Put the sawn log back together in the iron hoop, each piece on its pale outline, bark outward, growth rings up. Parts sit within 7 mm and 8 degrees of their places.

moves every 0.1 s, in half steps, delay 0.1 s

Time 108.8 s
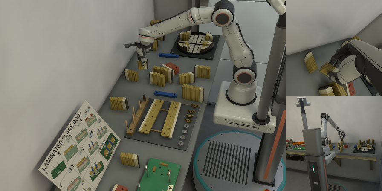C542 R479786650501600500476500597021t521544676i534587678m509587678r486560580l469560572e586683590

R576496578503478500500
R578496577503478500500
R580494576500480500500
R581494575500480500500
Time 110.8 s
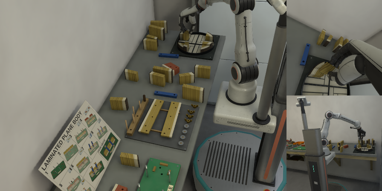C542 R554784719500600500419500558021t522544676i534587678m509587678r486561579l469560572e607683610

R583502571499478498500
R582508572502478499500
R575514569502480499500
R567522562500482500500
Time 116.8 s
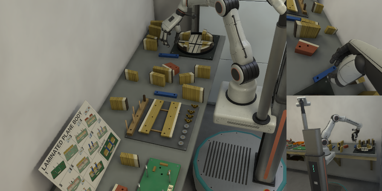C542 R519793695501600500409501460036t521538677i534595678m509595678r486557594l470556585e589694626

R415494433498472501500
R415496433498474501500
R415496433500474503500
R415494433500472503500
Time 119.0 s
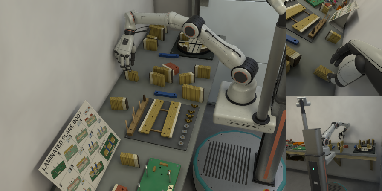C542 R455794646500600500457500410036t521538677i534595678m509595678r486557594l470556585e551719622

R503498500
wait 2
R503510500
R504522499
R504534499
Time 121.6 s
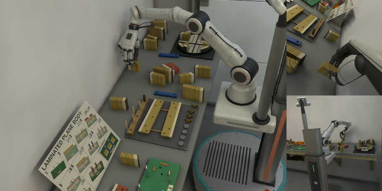C542 R465786655500600500446500416021t521546676i534588678m509588677r486558583l470558575e560710623

R579474571500530500500
R583486573499532498500r500502498l500501499
R584492575499532498500
R584496575502530499500
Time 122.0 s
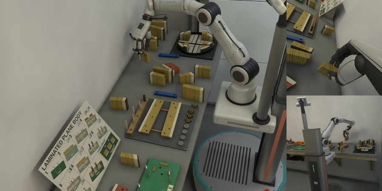C542 R482783671500600499428499431021t521546676i534588678m509588677r486559580l469560573e572701624

R583496573502530499500r499502499
R583496573502530499500
R583496573502530499500
R584496572502532499500
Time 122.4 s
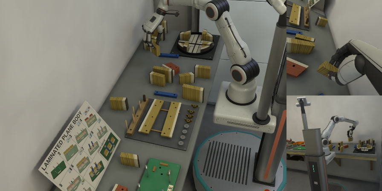C542 R500783688500600499414500449021t521546676i534588678m509588677r485561579l469560572e583697626

R582494572502532499500
R582496572502530499500
R583494573502530499500
R584494572502532499500
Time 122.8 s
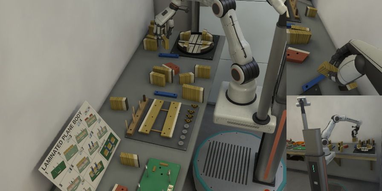C542 R517782704500600499404500471021t521546676i534588678m509588677r485561579l469560572e591696628

R582496572502532499500
R582496572502530499500
R582496572502530499500
R583494573502532499500
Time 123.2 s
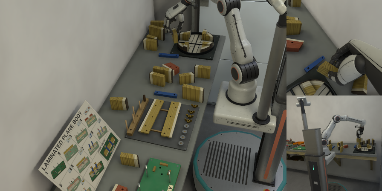C542 R535782721500600499400500494021t521546676i534588678m509588677r485561579l469560572e598696632

R582496572502532499500
R582498572502530499500
R580500570502530499500
R575502566503530498500
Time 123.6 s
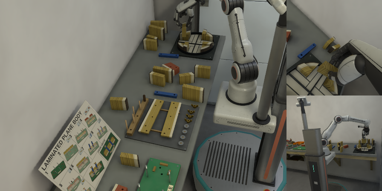C542 R550782735500600498401500515021t521546676i534588678m509588677r485561579l469560572e602698636

R567506558503526498500
R548510542502518499500
R529514526502510499500t500511497
R511508509
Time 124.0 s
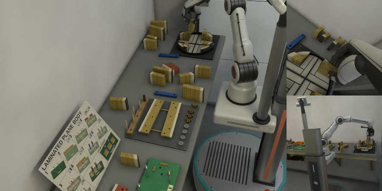C542 R563784747500600498405500532021t521546676i534588678m509588677r485561579l469560572e607702641

hold
hold
R499496498503502500500
hold
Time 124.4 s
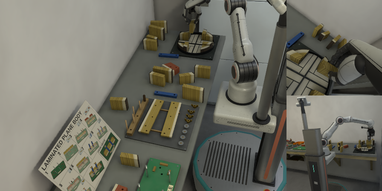C542 R564785748500600499406500533021t521546676i534588678m509588677r485561579l469560572e607702641

R500506497
R501518494
R501534494
R500548497
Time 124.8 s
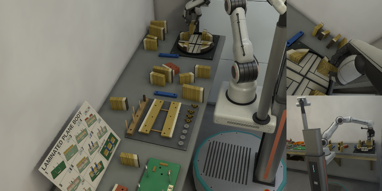C542 R564789748500600500406500533021t521546676i534588678m509588677r485561579l469560572e607702641

R499556498
R498550501
R498536504
R495524506
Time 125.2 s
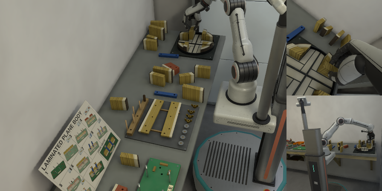C542 R563799748500600499406500533021t521546676i534588678m509588677r485561579l469560572e607704643

R495510506
hold
hold
hold
hold
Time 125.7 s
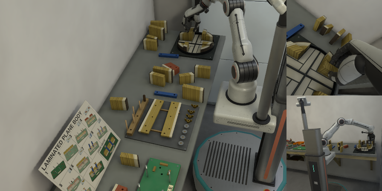C542 R563802749500600500406500533021t521546676i534588678m509588677r485561579l469560572e606706645

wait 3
R499498496t500505499i499497499m500497499
Rt500501500i500499500m500499500
Rt500499500i500501500m500501500
Rt500499500i500502500m500502500
Rt500498500i500503500m500503500
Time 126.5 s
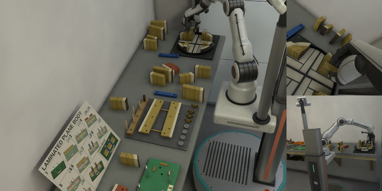C542 R562802749500600500406500533025t520543676i534589678m509590678r485561579l469560572e606706645

Rt500498500i500503500m500503500
Rt500491500i500509500m500508500r500498505l501497503
Rt501486500i500513500m500513500l500498504
Rt501482500i500517500m500517500r501496506l501497508
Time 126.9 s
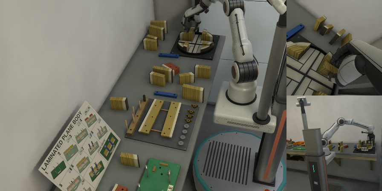C542 R562802749500600500406500533043t521535676i534599678m509599678r486559583l469557575e606706645

Rt501482500i500517500m500518500r500499508l501499505
Rt500482500i500517500m500517500r500499506
Rt500482500i500517500m500517500r500501505l501500502
Rt500486500i500514500m500513500r500500503l500500502
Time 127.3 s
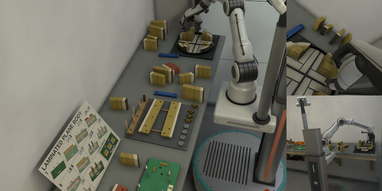C542 R562802749500600500406500533083t521514676i534619678m509619678r486557590l469556580e606706645

Ri500508500r500500503l500500502
Rl500500502
hold
Rl501499502
hold
R502496499
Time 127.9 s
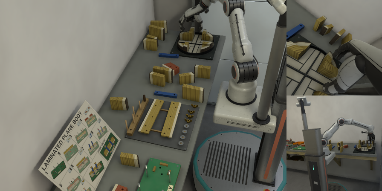C542 R562802749500600500406500533105t521503676i534630678m509630678r486557594l470555585e606706645

hold
R500488497
R499476498
R486458498502502499500
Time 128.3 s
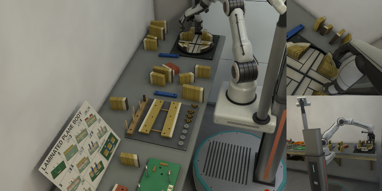C542 R562799749500600500406500533105t521503676i534630678m509630678r486557594l470555585e606706645

R466444495502506499500
R440444492500508500500
R417458491500510500500
R400474491500510500500
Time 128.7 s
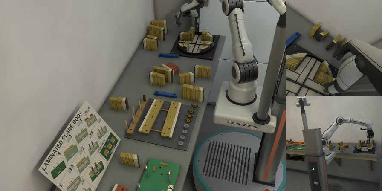C542 R553790748500600500407500538105t521503676i534630678m509630678r486557594l470555585e604703642

R396482489500512500500
R396490489501512502500
R399494490503512500500
R399498490503512500500
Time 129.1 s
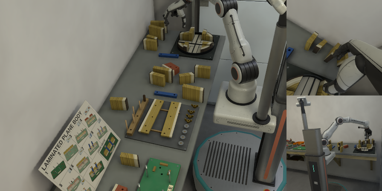C542 R528787746501600499412501547105t521503676i534630678m509630678r486557594l470555585e593704639

R396500489501512502500
R399506490501512502500
R399508490503512500500
R406516489503512500500
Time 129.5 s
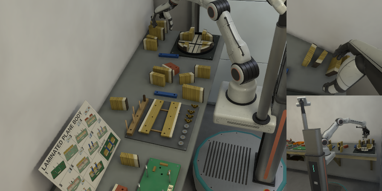C542 R508788744501600499416502554105t521503676i534630678m509630678r486557594l470555585e585707640

R414524491502510503500
R438530493502506503500
R465530496503504500500
R486522498
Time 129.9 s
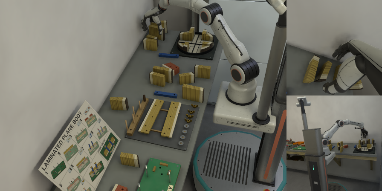C542 R492795743501600500420501560105t521503676i534630678m509630678r486557594l470555585e575714641

hold
hold
hold
hold
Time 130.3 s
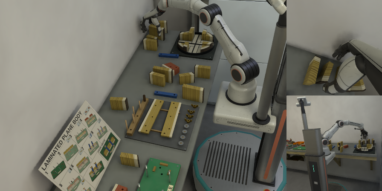C542 R491796743501600500420501560105t521503676i534630678m509630678r486557594l470555585e575714641

R503510498
R503522498
R503534498498500501500
R502536499
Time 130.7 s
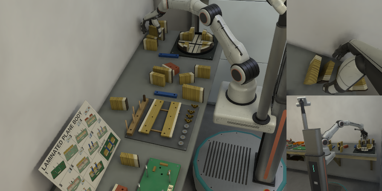C542 R491800743501600500420501560105t521503676i534630678m509630678r486557594l470555585e575715641

R502532499
R502522499
R503510498
hold
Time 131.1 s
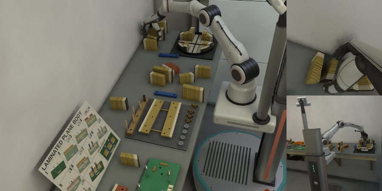C542 R491806743501600499420501560105t521503676i534630678m509630678r486557594l470555585e574716642

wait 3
Rt500504500i500497500m500497500
Rt500509500i500492500m500491500
Rt500513500i500488500m500488500
Rt500501500i500499500m500499500
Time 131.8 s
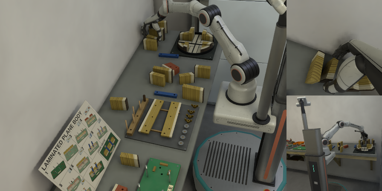C542 R491806743501600499420501560097t521507676i534626678m509626678r486557594l470555585e575716642

Rt500504500i500499500m500499500r500500499l500501499
Rt500510500i500497500m500497500r500500496l501501496
R500494497t501515500i499493500m500493500
R500480497m500494499r500500496l501501496
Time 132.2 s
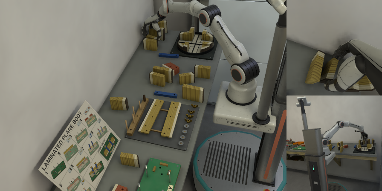C542 R491806743501600499420501560087t521513677i534622678m509622678r486557591l470556581e575716642

R502462496t500514499i499492500m500492499r500500496l501501496
R513438493501506502500r500500496
R527424486500512500500i500492500r500501496l500501497
R550424476500522500500r500501496l500501497
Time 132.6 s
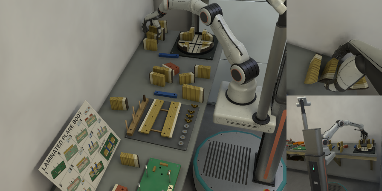C542 R494795742500600500423500563086t521513677i533621678m509621678r486557586l470557577e577710639

R565440467500530500500
R576456462499534498500r499501496l500501497
R578470461499534498500
R579482462500536497500
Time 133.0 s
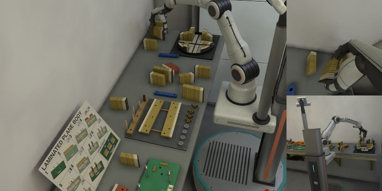C542 R509785735499600500440499580086t521513677i534621678m509621678r486558581l469559573e586695626

R579488462499536496500r500502498l500501499
R576492462498536497500
R579496462498534497500
R579498462498534497500
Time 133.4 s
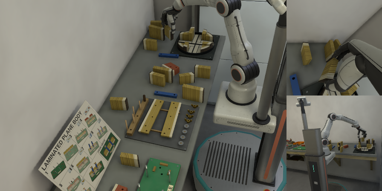C542 R524784729499600500461500592086t521513677i534621678m509621678r486560580l469560573e592689617

R579496462499536496500
R579496462499536496500
R577496464499536498500
R577498464499536498500
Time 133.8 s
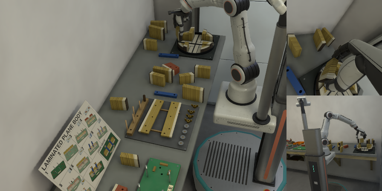C542 R543783720499600500490500599086t521513677i534621678m509621678r486560580l469560572e600682603

R580498464498536497500
R577500464498536497500
R577502464498536497500
R571506466498532497500
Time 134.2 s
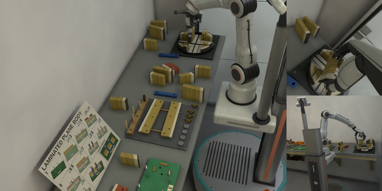C542 R557783714499600500513500599086t521513677i534621678m509621678r486560580l469560572e604680597

R565508470498528497500
R546512479498522497500
R529514486498514497500
R513510493
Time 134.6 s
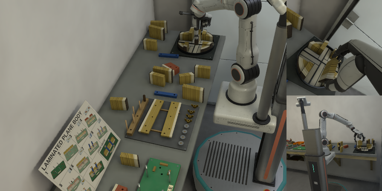C542 R570785708499600500533500595086t521513676i534621678m509621678r486560580l469560572e608679591

hold
hold
hold
hold
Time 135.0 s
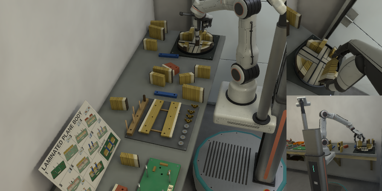C542 R570786708500600499533501594086t521513676i534621678m509621678r486560580l469560572e608679592

R502498499
R502500499
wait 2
Rt502514500r499501499
hold
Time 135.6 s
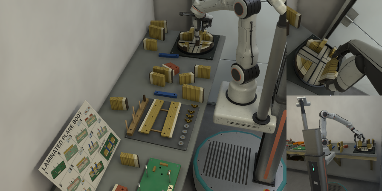C542 R571786708500600499533501594086t521513677i534621678m509621678r486560580l469560572e608679592

hold
R502512499
R502528499502498499500
R502546499
